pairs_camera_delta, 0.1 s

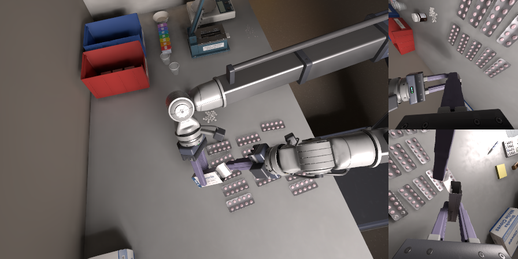R 31 138 723, 28 82 51, -41 58 -71, 21. L 101 98 691, -59 19 79, 61 75 27, 0. Camera 790, -12 -49 -86

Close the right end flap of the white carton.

R: position x=+0 y=+0 z=+0 grip=-3 | L: position x=-3 y=+6 z=-9 rotation rx=+0.6 ry=-1.1 rz=+1.5 grip=+1
